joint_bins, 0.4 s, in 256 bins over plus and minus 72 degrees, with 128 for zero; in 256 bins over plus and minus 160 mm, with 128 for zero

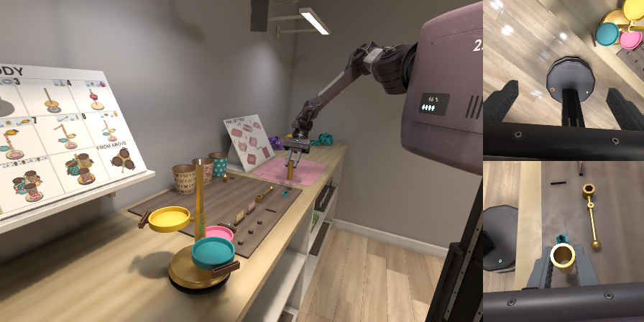R joints 52 113 -105 85 -23 58 -156, 216 -577 130, 38 54 -75, 82 -58 0, 25. L joints 154 7 -138 79 -78 67 140, 498 117 521, 0 0 -100, 0 -100 0, 110. Torso joints 840. Base. Camera 557 398 443, -12 -95 -29, -99 12 4

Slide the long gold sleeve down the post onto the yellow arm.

125 140 151 156 118 113 140 0 128 127 128 128 128 129 128 255 127 128 128 128
